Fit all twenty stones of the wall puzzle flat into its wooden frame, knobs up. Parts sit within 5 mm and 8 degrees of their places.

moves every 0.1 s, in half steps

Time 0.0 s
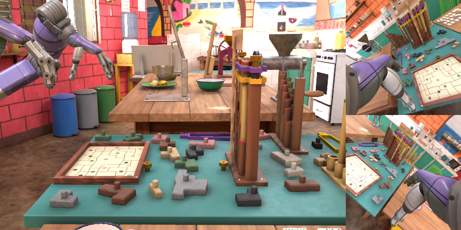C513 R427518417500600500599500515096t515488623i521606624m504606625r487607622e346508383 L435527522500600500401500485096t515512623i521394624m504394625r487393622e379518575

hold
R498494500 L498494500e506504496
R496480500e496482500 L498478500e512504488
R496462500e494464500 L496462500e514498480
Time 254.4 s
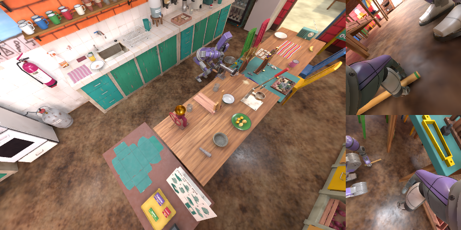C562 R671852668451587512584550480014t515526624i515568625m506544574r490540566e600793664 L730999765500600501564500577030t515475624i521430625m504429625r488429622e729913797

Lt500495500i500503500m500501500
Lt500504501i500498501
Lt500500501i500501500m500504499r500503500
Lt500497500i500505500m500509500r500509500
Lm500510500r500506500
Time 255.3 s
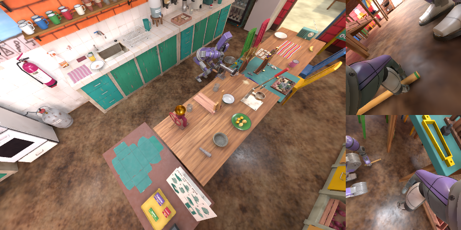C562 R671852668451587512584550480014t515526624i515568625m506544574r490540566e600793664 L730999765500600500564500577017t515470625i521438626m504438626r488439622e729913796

Lt502481493i499509496m500506497r500504499
Lt501480493i499510497r500504498
Li499511496m500506498
hold
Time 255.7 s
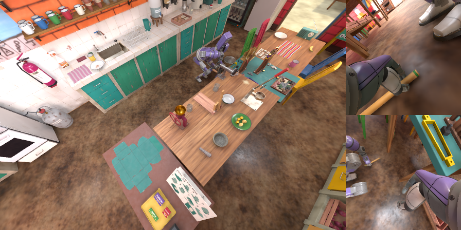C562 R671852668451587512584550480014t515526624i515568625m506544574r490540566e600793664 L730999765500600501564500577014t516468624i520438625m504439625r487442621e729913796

Li500512496m501506498r500502499
hold
L500498500
L500484500
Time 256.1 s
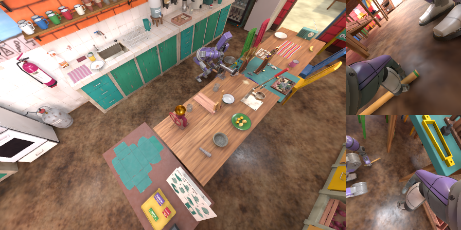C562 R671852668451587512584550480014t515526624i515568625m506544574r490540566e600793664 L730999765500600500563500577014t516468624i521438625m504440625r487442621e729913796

L501466501e513476559
L501448501t499481494e523464574
L499440499
L499448499
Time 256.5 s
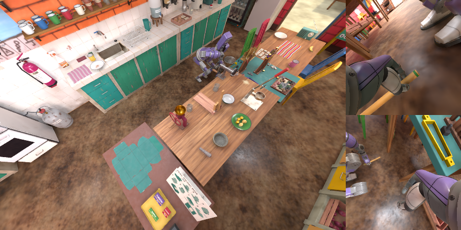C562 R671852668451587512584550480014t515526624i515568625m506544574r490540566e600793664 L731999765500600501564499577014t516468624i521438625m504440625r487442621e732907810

L499462499
L500478500
hold
hold
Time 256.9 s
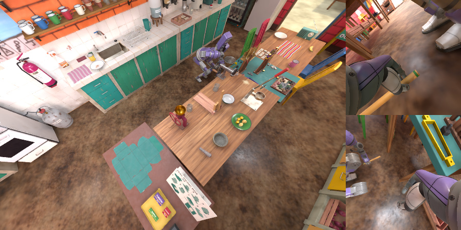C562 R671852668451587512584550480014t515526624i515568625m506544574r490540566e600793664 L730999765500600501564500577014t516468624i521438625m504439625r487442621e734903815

hold
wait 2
L501502499
hold
Lt498481493
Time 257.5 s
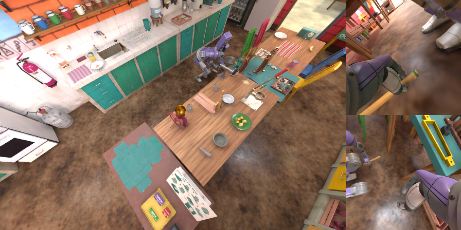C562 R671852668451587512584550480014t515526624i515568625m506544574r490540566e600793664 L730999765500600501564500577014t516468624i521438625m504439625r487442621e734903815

hold
hold
L508486497504492498500
L515470493510482498500
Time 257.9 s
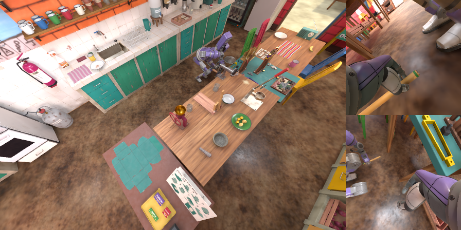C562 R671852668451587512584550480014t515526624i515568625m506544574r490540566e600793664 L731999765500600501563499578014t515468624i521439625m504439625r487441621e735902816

L522454488516472501500
L529442484520462502500
L534430482523456505500
L536424479524452507500
